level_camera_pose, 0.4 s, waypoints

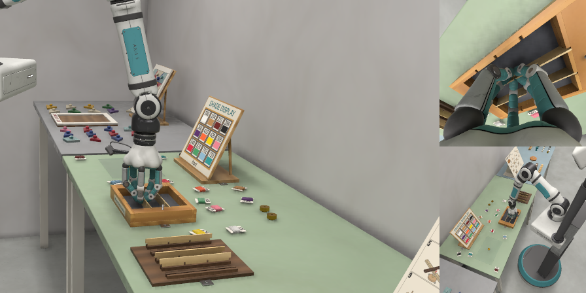R -188 498 1575, -4 100 -2, 93 5 36, 10, tips 0 -7 145, 12 -2 146, 8 14 147, -8 14 146, -12 -2 146. Base. Camera 1394, 1 21 98, 100 -6 0
R453624644496600498593505536010t500500500i500500500m500500500r500500500l500500500 B500500500

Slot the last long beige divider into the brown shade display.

R453624644496600498593505536007t500497500i503502500m500498499r500498500l497502500
